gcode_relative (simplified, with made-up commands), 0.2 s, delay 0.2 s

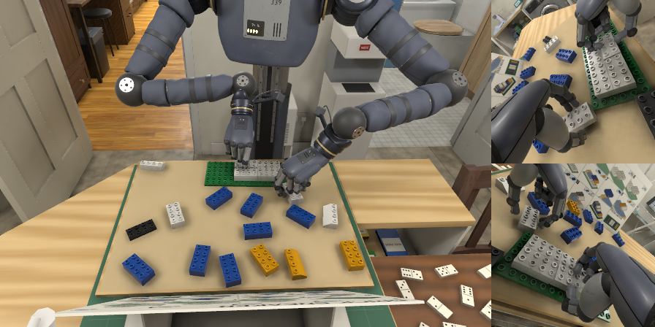R 361 -2 35, 15 4 -99, 98 12 15, 11, tips 17 28 107, 18 65 108, 6 44 63, -10 43 56, -22 41 51. L 430 138 35, 0 0 -100, -46 89 0, 39, tips 15 -19 124, 24 -73 125, 7 -73 125, -10 -40 66, -21 -39 59. Base. Camera 1032 123 618, -75 -14 -65, -20 98 2

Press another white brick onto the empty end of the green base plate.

T1 G91 G1 X-0.2 Y0.3 Z2.0 A0.0 B0.0 C0.0 S0.0
T1 M100 (thumb) -1.5 -8.9 4.7
T1 M100 (index) -1.3 8.7 4.1
T2 G91 G1 X0.4 Y-0.2 Z-0.5 A0.0 B0.0 C0.0 S30.6
T2 M100 (thumb) 0.1 -4.9 0.0
T2 M100 (index) 0.0 4.1 0.0
T2 M100 (middle) -1.7 5.0 0.1
